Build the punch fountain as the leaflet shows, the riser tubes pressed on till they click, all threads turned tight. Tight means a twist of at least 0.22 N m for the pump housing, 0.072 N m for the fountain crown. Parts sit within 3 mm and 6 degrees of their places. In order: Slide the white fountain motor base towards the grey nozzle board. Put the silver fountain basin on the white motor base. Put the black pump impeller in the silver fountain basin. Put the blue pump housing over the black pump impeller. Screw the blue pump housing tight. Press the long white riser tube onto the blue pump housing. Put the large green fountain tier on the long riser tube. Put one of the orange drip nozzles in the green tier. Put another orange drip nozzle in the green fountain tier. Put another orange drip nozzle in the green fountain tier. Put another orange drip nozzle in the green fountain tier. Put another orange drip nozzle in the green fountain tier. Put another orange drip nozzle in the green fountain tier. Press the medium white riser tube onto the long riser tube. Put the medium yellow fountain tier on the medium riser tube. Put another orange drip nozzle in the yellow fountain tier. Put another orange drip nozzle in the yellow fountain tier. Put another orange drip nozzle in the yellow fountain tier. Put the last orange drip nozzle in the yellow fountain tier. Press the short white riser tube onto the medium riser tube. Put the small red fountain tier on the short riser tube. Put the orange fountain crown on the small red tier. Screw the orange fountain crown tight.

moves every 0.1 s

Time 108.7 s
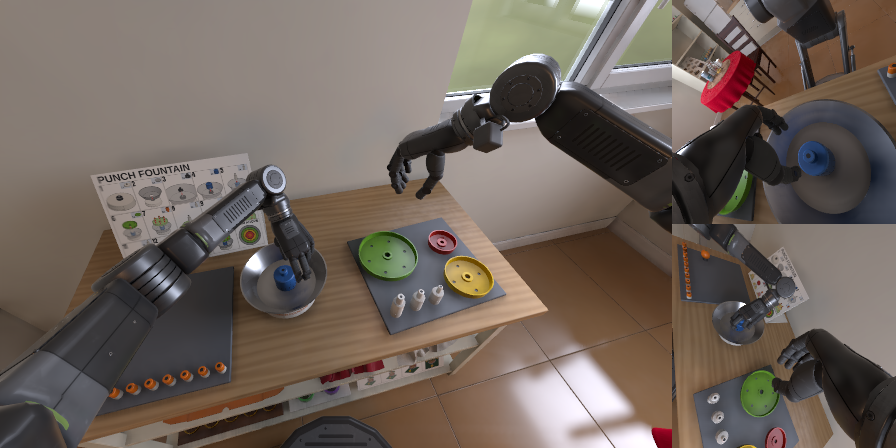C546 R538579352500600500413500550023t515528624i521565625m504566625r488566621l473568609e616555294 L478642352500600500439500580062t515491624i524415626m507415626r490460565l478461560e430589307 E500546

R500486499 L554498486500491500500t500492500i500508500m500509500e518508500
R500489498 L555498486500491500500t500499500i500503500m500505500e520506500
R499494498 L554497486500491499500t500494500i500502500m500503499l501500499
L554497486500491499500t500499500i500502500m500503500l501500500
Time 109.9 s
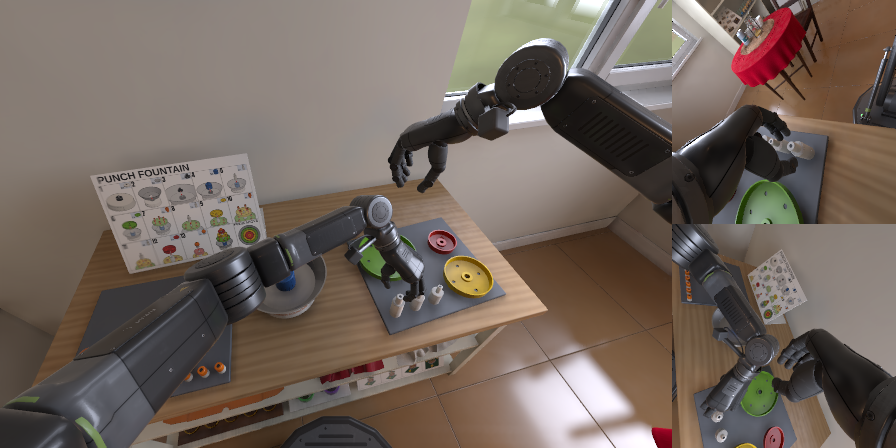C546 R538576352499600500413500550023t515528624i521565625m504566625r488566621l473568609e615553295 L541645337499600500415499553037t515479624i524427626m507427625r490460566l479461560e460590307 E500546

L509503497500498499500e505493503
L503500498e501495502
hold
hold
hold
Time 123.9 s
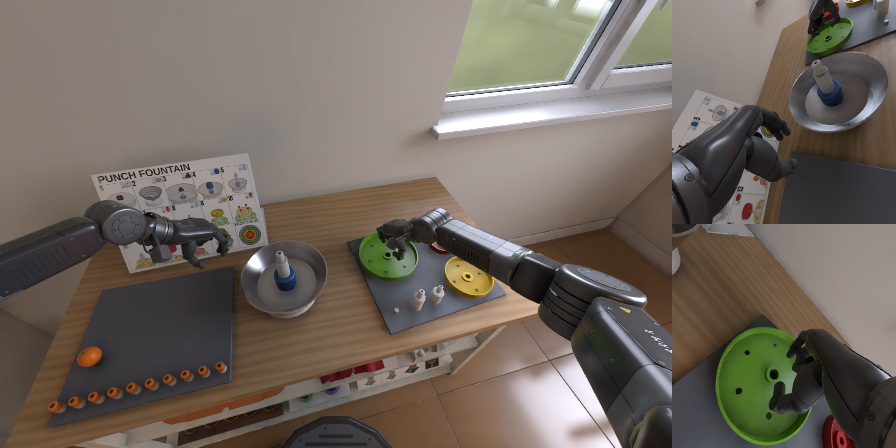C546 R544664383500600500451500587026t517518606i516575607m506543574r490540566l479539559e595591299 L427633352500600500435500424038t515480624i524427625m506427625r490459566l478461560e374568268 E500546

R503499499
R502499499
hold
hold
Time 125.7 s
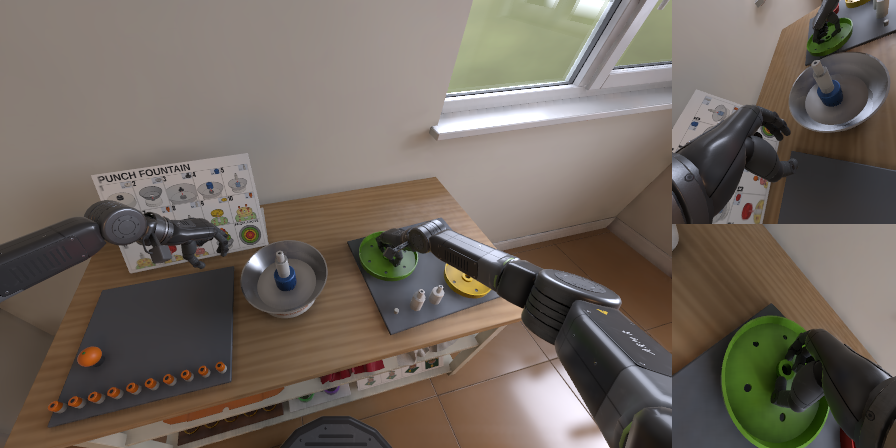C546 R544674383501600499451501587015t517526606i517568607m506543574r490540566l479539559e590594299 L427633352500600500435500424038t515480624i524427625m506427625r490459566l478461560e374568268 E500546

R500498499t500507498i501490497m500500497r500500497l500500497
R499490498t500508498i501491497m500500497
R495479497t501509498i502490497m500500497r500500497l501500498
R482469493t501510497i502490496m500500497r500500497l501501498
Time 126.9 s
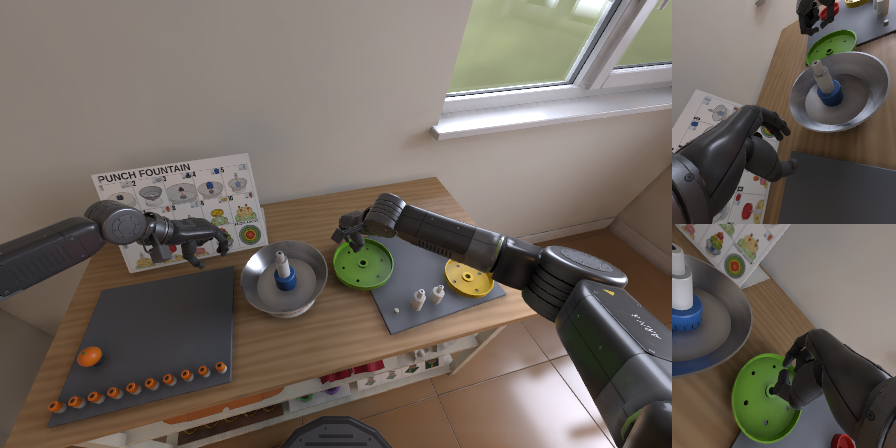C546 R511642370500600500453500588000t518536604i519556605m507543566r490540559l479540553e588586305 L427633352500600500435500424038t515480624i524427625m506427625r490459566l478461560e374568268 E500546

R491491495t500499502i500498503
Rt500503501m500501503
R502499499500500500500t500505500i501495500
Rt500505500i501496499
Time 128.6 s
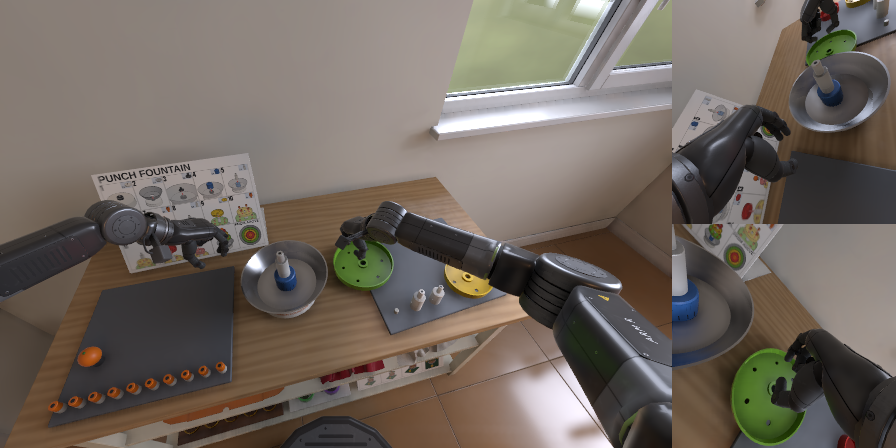C546 R516652372501600500452501588019t516523607i517570608m506543573r490541565l479539559e589590302 L427633352500600500435500424038t515480624i524427625m506427625r490459566l478461560e374568268 E500546

R523533508501499501500t500495500m500500501
R517524506501499500500t500498500
R511515503
R505507501
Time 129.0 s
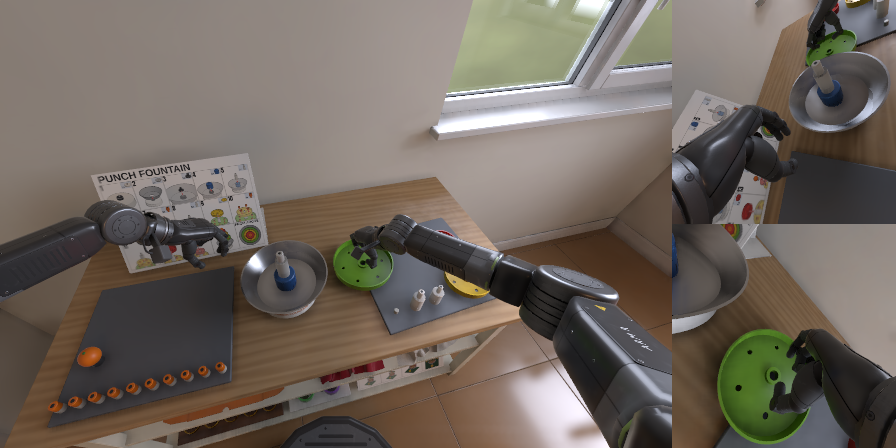C546 R524663375500600500451500587026t516518607i517575607m506543574r490541566l479539560e589593300 L427633352500600500435500424038t515480624i524427625m506427625r490459566l478461560e374568268 E500546

hold
R502499500
hold
R501499499
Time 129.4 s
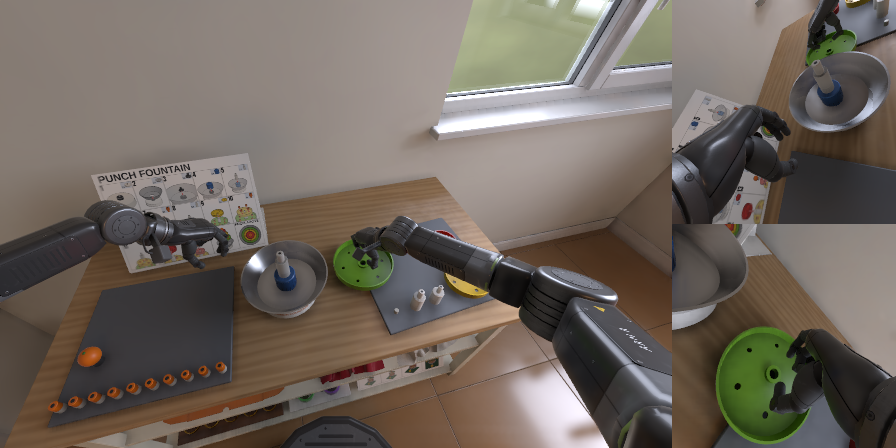C546 R524664375500600500451500587026t516518607i517575607m506543574r490541566l479539560e589593300 L427633352500600500435500424038t515480624i524427625m506427625r490459566l478461560e374568268 E500546

hold
R501500499
R501507499
R501515499500499501500e494503501
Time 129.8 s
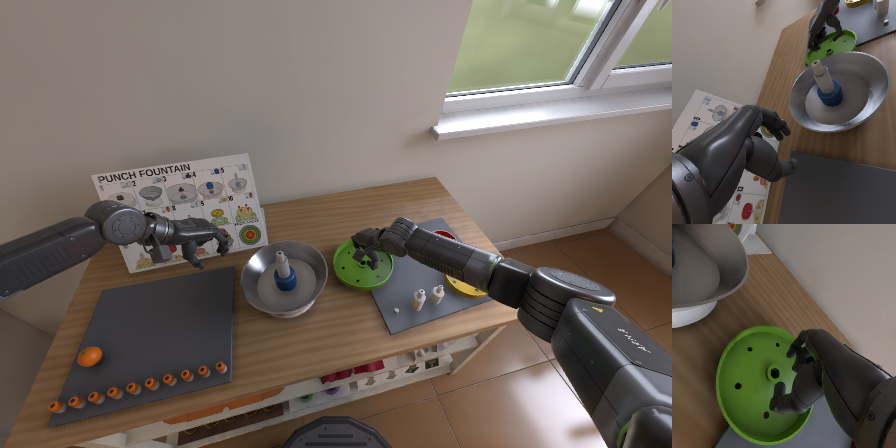C546 R524666375500600500451500587026t516518607i517575607m506543574r490541566l479539560e589594300 L427633352500600500435500424038t515480624i524427625m506427625r490459566l478461560e374568268 E500546

R500519499
R501516500500500500500t500503500i500497500
R501512499t501505500i500495500
R501508500
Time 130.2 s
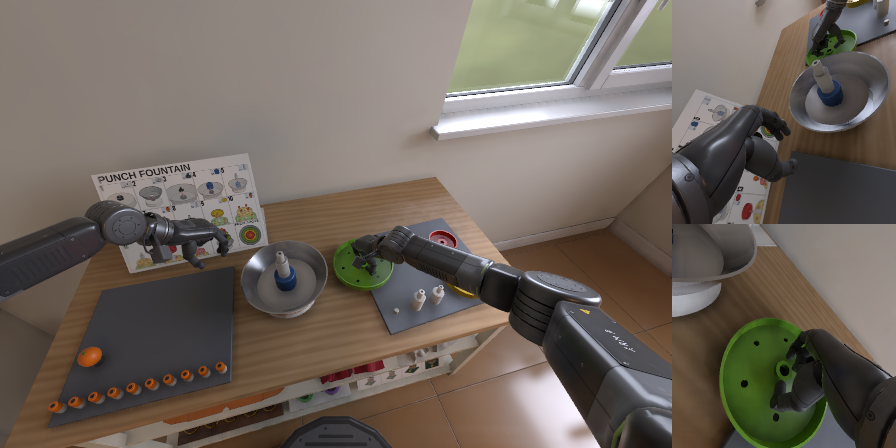C546 R524673375500600500451500587021t517522607i517572607m506543574r490541566l479539560e586596300 L427633352500600500435500424038t515480624i524427625m506427625r490459566l478461560e374568268 E500546

R501504499i501495500
R501501499i500495500
R501500499
Rt500503500
Rt500504500i500501500
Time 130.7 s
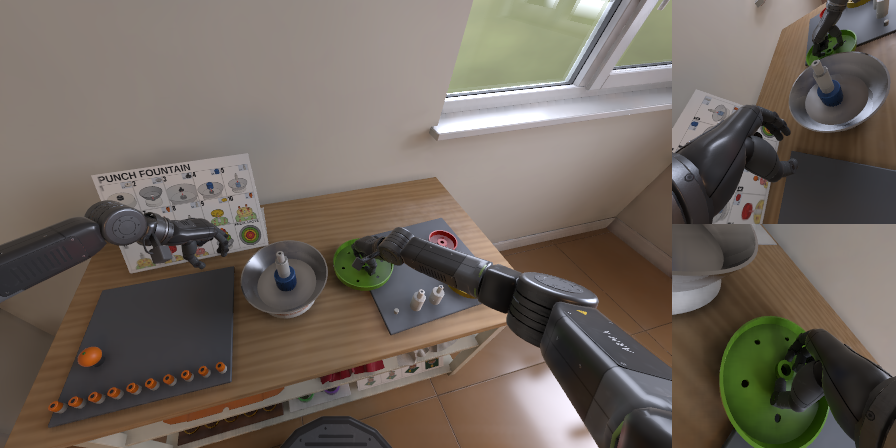C546 R524674376500600500451500587016t517525607i517567607m506543574r490541566l479539560e585597300 L427633352500600500435500424038t515480624i524427625m506427625r490459566l478461560e374568268 E500546

hold
Rt500501499i500497499m500500499
Rt500504498i501492498m500500497r500500497l500500498
R500498500t501507497i502489496l501500497
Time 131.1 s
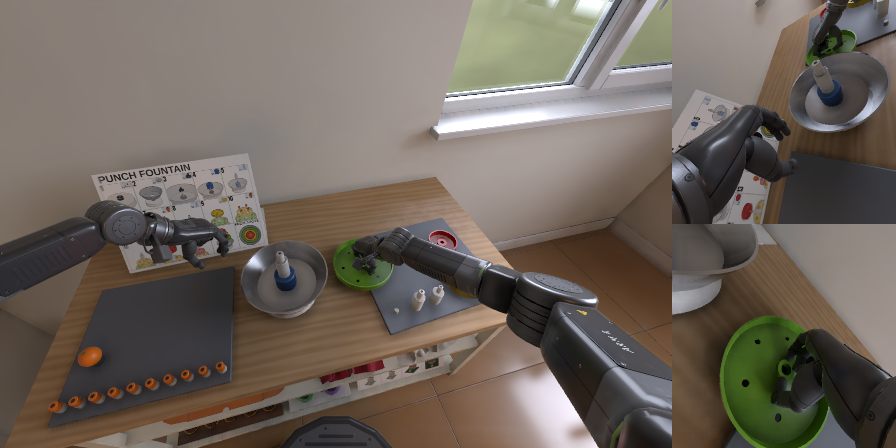C546 R524674376500600500451500587014t517526606i517567607m506544572r490541564l479539558e585597300 L427633352500600500435500424038t515480624i524427625m506427625r490459566l478461560e374568268 E500546

R500489499m500500497
R499477498t501509497i502490497m500500497r500500497l501501497
R495462497m500500497
R489452495m500500497r500500497l500500498
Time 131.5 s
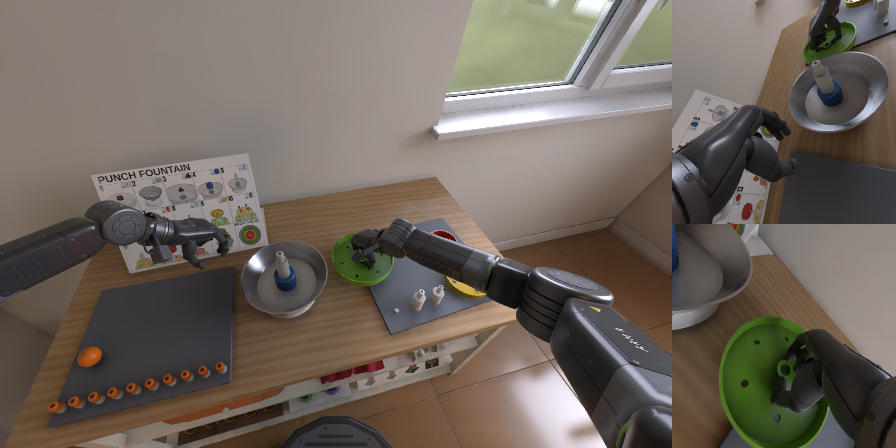C546 R522663375500600500451500587014t518526607i518566608m506544569r491541561l479540555e588594300 L427633352500600500435500424038t515480624i524427625m506427625r490459566l478461560e374568268 E500546

R482449493500499500500m500500497r500500497l500500498e507481509
R477449491e501481511
R472454487t500509496i501490495m500500497r499501497l500501498e495484511
R467456486e489486512
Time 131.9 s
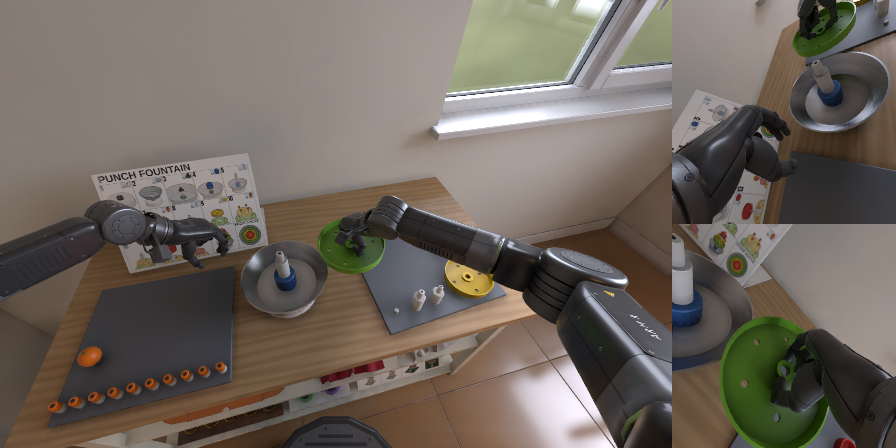C546 R512643370500600500450500587014t517526607i518566608m506544565r490541558l479540553e590587304 L427633352500600500435500424038t515480624i524427625m506427625r490459566l478461560e374568268 E500546

R462461484500499500500
R459465483m500501498r500501499l500501499
R456471481499499500500
R454476480
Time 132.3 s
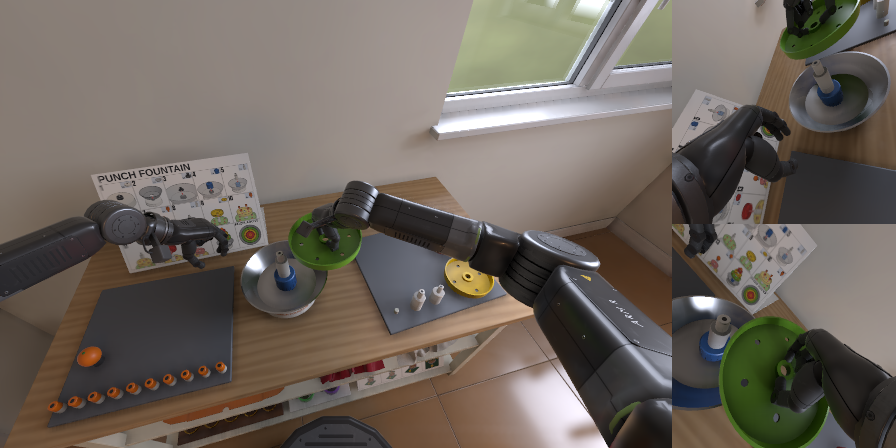C546 R494630363500600500449500586015t517526607i517566608m506545563r490542557l478541552e581583309 L427633352500600500435500424038t515480624i524427625m506427625r490459566l478461560e374568268 E500546

R452482480500499500500r500501499e464494510
R451488480e461496508
R455494481500499500500e462499505
R461498483e466501502
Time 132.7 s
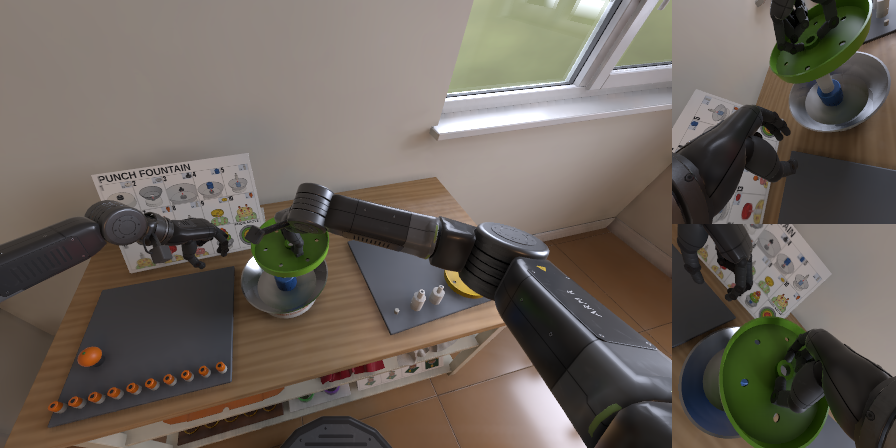C546 R474627356500600499448501585015t517526607i517566608m506545563r490543556l478542551e565582312 L427633352500600500435500424038t515480624i524427625m506427625r490459566l478461560e374568268 E500546

R474503488e476502500
R487507493
R497507497
hold
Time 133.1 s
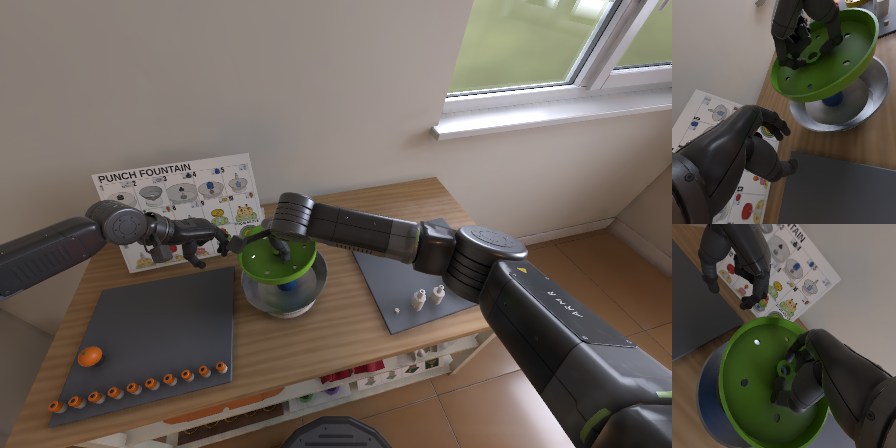C546 R469629353500600499448501585015t517526607i517566608m506545563r490543556l478542551e559583312 L427633352500600500435500424038t515480624i524427625m506427625r490459566l478461560e374568268 E500546

R501500499
R501499499
hold
hold
hold
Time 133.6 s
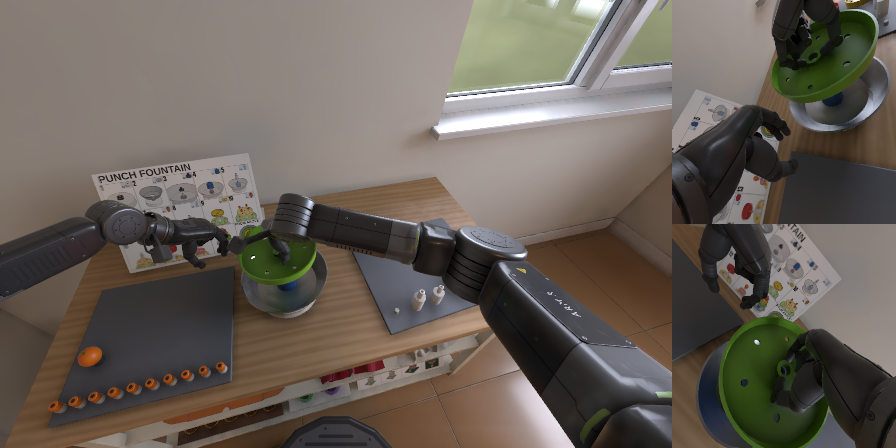C546 R469629353500600500448501585015t517526607i517566608m506545563r490543556l478542551e559583312 L427633352500600500435500424038t515480624i524427625m506427625r490459566l478461560e374568268 E500546

R502500500500498500500
R502501501500497500500
R502503501
R502504499
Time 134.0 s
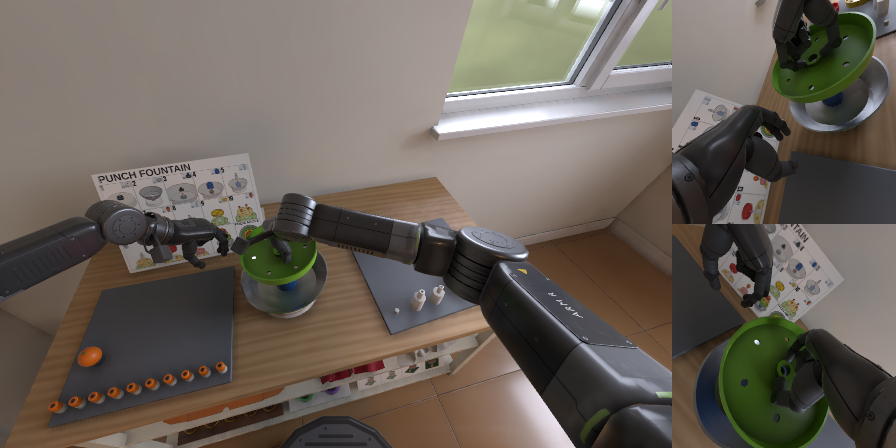C546 R469631354500600499446501584015t517526607i517566608m506545563r490543556l478542551e559584312 L427633352500600500435500424038t515480624i524427625m506427625r490459566l478461560e374568268 E500546

R501504499
R501504499
R501504499
R501504499
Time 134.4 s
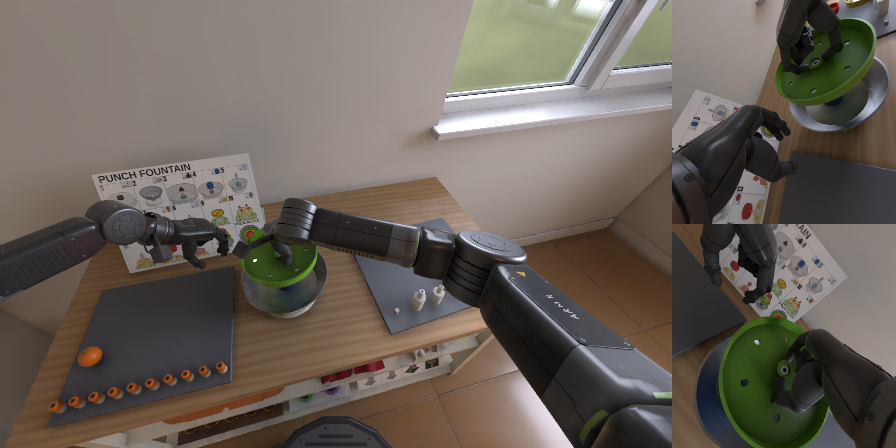C546 R469633354500600499445501584015t517526607i517566608m506545563r490543556l478542551e559585311 L427633352500600500435500424038t515480624i524427625m506427625r490459566l478461560e374568268 E500546

R501504499
R501503499
R501504499
R501504499
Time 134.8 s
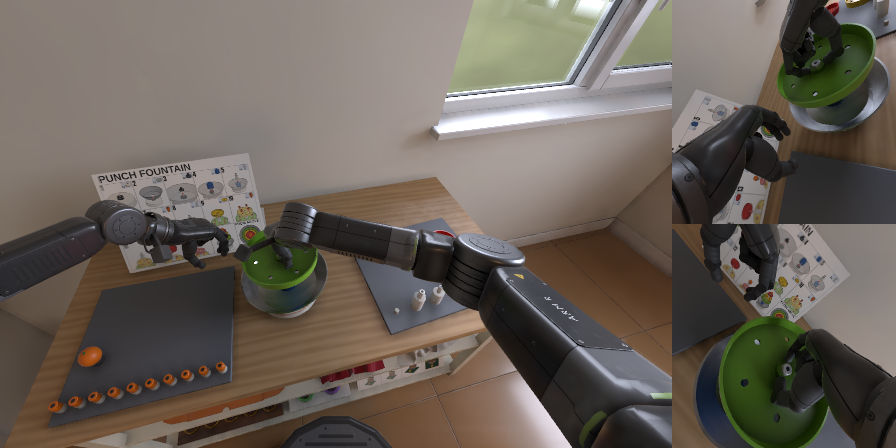C546 R469636354500600499446501584015t517526607i517566608m506545563r490543556l478542551e559586311 L427633352500600500435500424038t515480624i524427625m506427625r490459566l478461560e374568268 E500546

R501504499
R501503499
R501502499
hold
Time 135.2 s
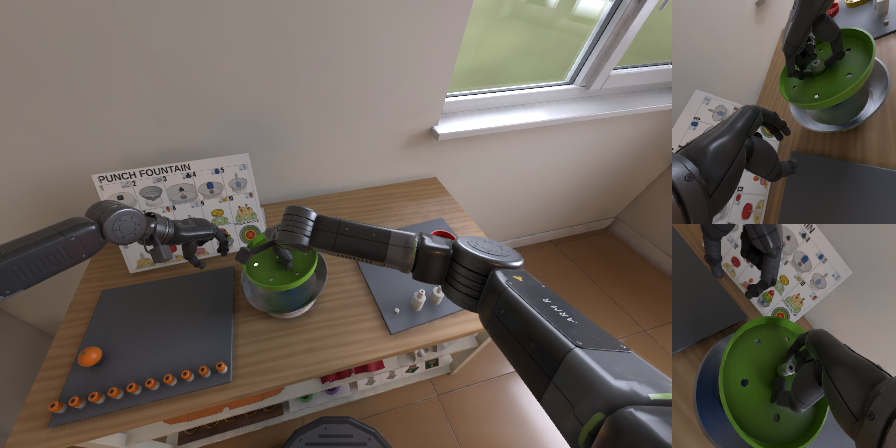C546 R469637354500600499446501584015t517526607i517566608m506545563r490543556l478542551e559587310 L427633352500600500435500424038t515480624i524427625m506427625r490459566l478461560e374568268 E500546

hold
Lt500501500i500498500
Lt500507502i498491502m499509495
Lt500519502i496481502m499525477
Lt500525500i493474499m499526462
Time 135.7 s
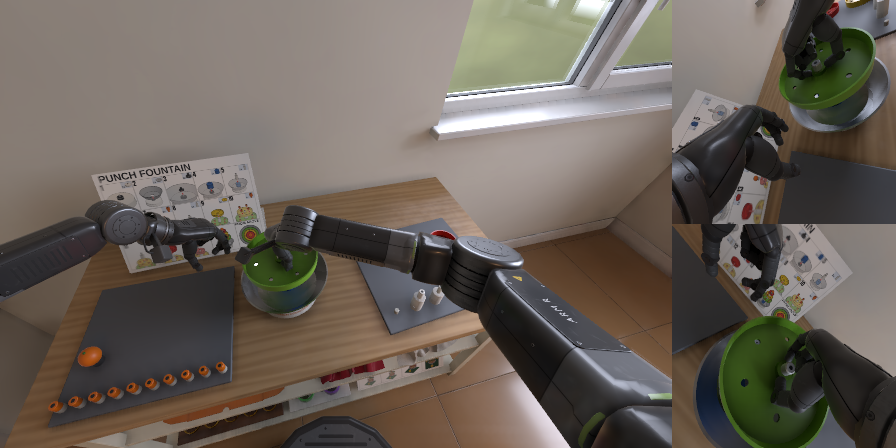C546 R469637354500600499446501584015t517526607i517566608m506545563r490543556l478542551e559587310 L427633352500600500435500424049t515493627i522413628m507445611r490459566l478461560e374568268 E500546

Lt500524497i493478496m499518459
Lm500507473
Lm501502491
Lm501500495
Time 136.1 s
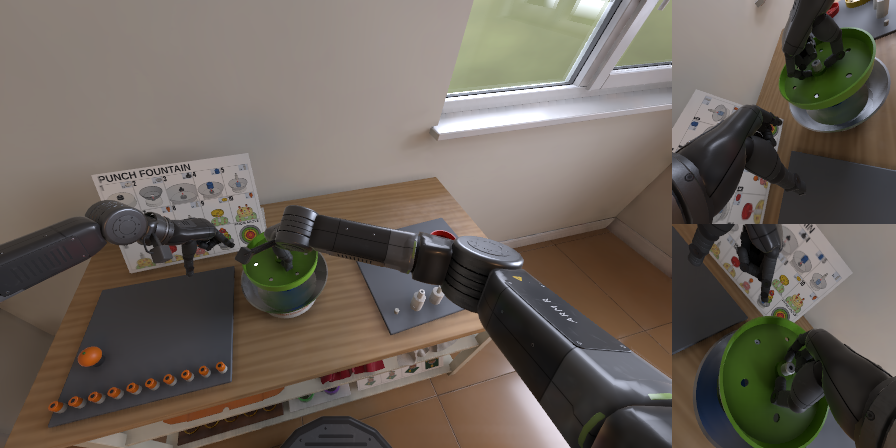C546 R469637354500600499446501584015t517526607i517566608m506545563r490543556l478542551e559587310 L427633352500600500435500424069t515512623i515398625m506457578r490459566l478461560e374568268 E500546

hold
hold
Rt500508497i502491496
Rt500503499i501496499
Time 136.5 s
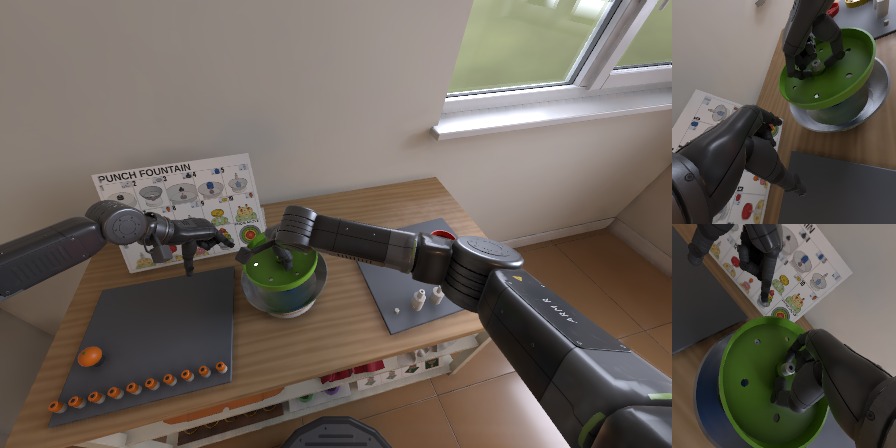C546 R469637354500600499446501584015t517526607i518566608m506545563r490543556l478542551e559587310 L427633352500600500435500424070t515512623i515398625m506456574r490459566l478461560e374568268 E500546

Rt500499500i500501500
hold
Rt500498500i500502500
Rt500497500i500502500
Rt499495500i499505500m500500501r500500501
Rt499494500i498508500m500499505r500498503l500498504
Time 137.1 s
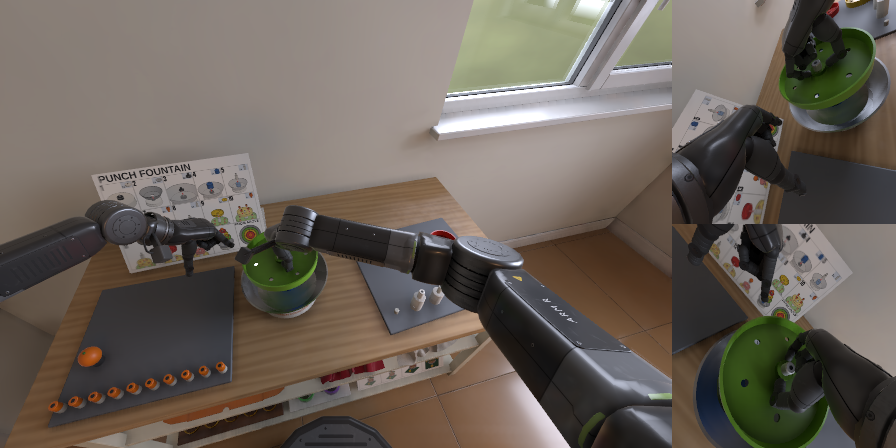C546 R469637354500600499446501584020t517522607i517569608m506545563r490543556l478542551e559587310 L427633352500600500435500424070t515512623i515398625m506456574r490459566l478461560e374568268 E500546

Rt499497500i498508500m500500506r500498506l500499503
Ri499506500m500500506r500499504l501498504
Rt500501499i499504500m500500506l501499504
R501491499m500499504r500500502l501499504
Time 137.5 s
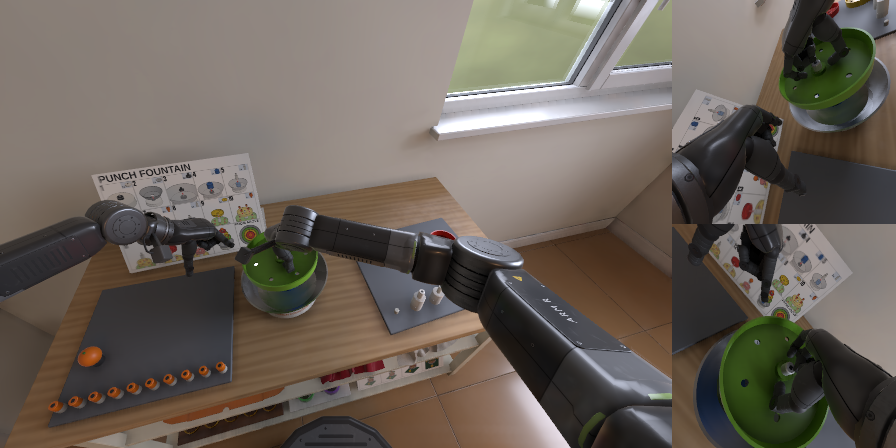C546 R469637354500600500446501584027t516519607i516577607m506544570r490541561l479539556e559587310 L427633352500600500435500424070t515512623i515398625m506456574r490459566l478461560e374568268 E500546

R502479499i500499500m500499505l500500503
R511468499501501501500i501497500m500500503r500500502
R523462498501502500500r500500502l500500501e522482507 L501499498t501494501i500502500
R536461498500503500500i500498500r500500502 L503503488500498500500t501489501i500507500
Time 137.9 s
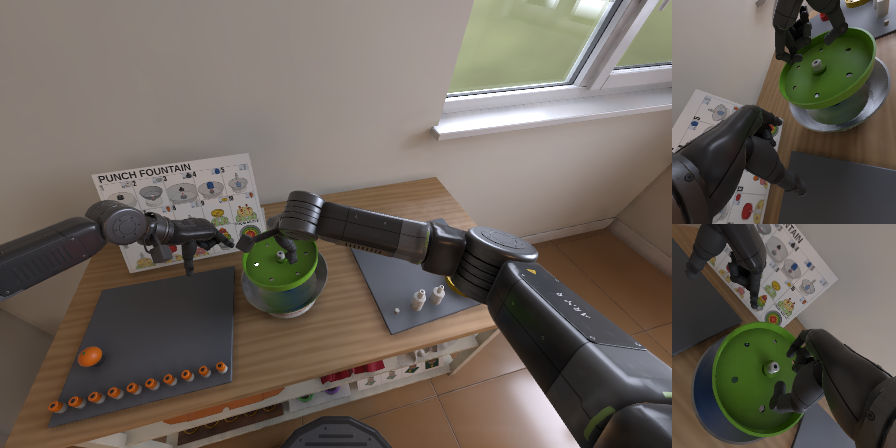C546 R474626354500600501447499585025t517519606i517576608m506543575r490541564l479539559e564582312 L427633352501600500435500424068t515511623i515399625m506456574r490459566l478461560e375568268 E500546

R544463498499504500500r500500502 L506510476500494500500t500485501i500511500
R549466497499504500500 L508517463500491501500t500487500
R550465497500505500500 L509521453500489501500t500487500i500509499
R549466497500505500500e540482494 L510523448500488500500t500487500i500512500
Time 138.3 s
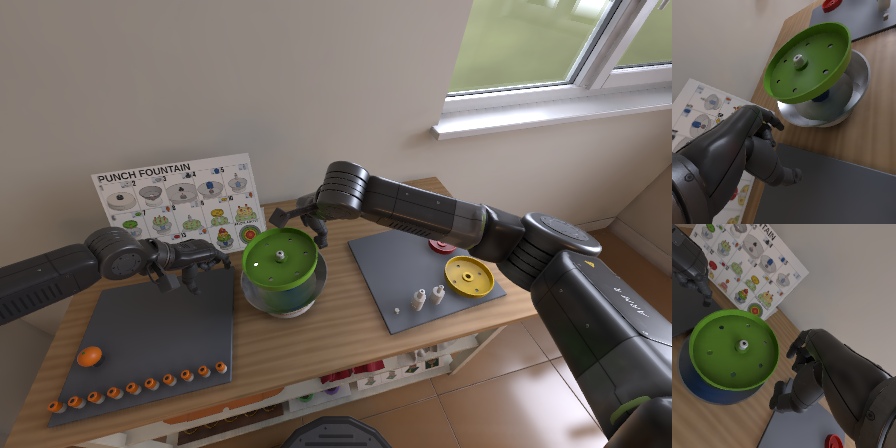C546 R492611353500600500452499588025t516519606i516575608m506544575r490541566l479539559e581576311 L429639338499600500445500417045t515494624i515411625m506456574r490459566l478461560e371567259 E500546

R549467498500504500500 L511524448500487500500t500487500i500513500
R549467498499504500500 L511525448500487500500t500489500i500513500
R550467498499505500500 L511524449500488500500t500491500i500512500
R549467498500505500500 L510522452500488500500t500492500i500505500
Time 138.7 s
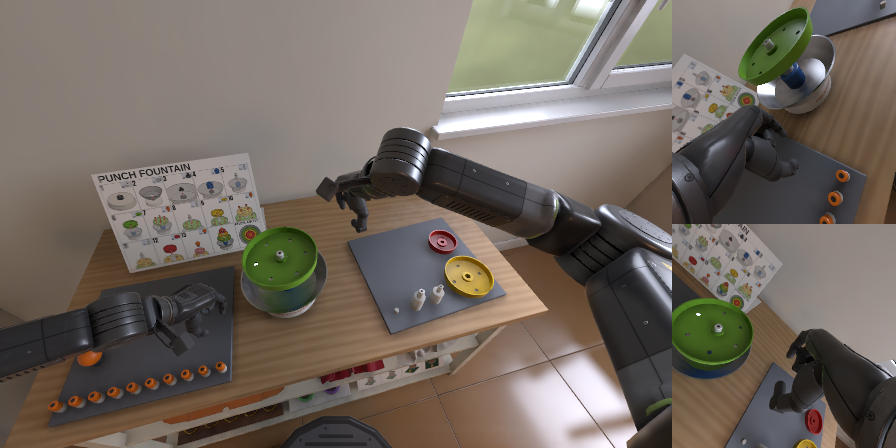C546 R512598353499600500458499591025t516519606i516575608m506544575r490541566l479539559e597569307 L434650317500600500460500408022t515479624i515428625m507456574r490459566l478461560e368567250 E500546

R549466499500504499500 L509520456500489500500t500499500i500504500
R547468498500504499500 L507516465500491500500t500497500i500503500
R544470498500504500500e528482482 L505510477500494500500t500497499i500505499
R534478499499503500500 L503505488t500499500i499500500
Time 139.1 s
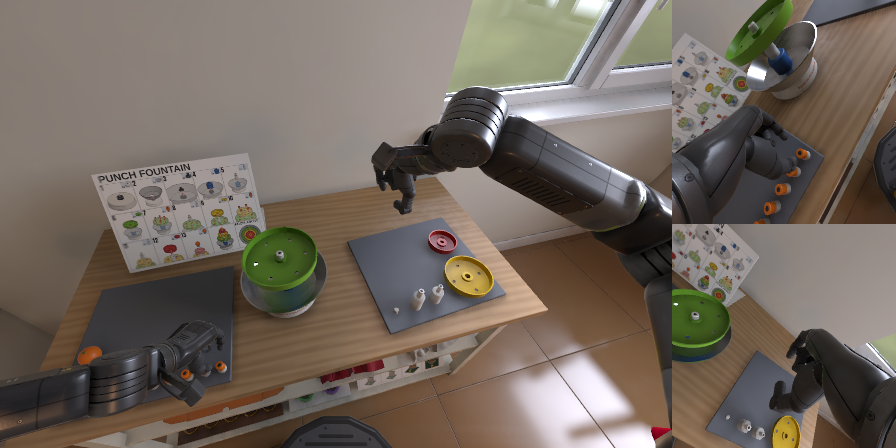C546 R531585352499600501464499593025t516519606i516575608m506544575r490541566l479539559e610563300 L436657302500600500473500404016t515475624i516432625m507457574r490459566l478461560e368570247 E500546

R524484500499502500500 L502502495500499500500t500497500i500502500
R512493500 Lt500490498i501510498m500500498r500500498l501499498
Lt500499500i500501500m499500500r500500501l501500500
Lm500500501
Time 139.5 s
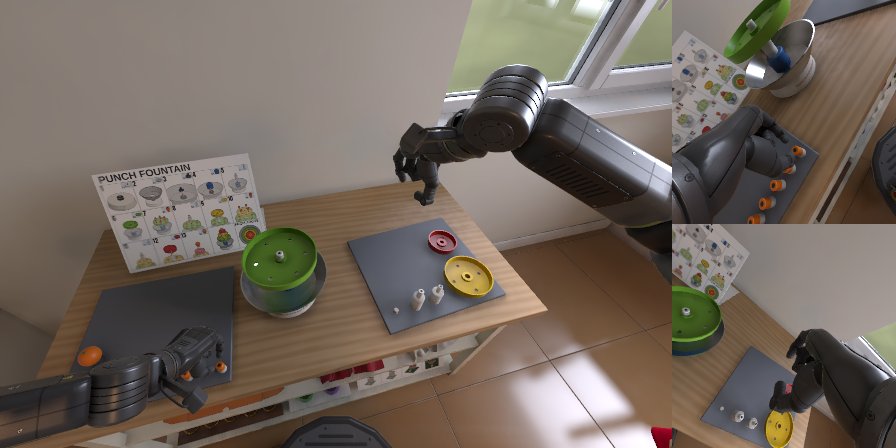C546 R538581352499600500466500594025t516519606i516575608m506544575r490541566l479539559e614560297 L436658301500600500474500404006t515468623i516438624m506457573r490459565l479461559e368571246 E500546

Ll500500501
hold
hold
Li500499500
R500499500
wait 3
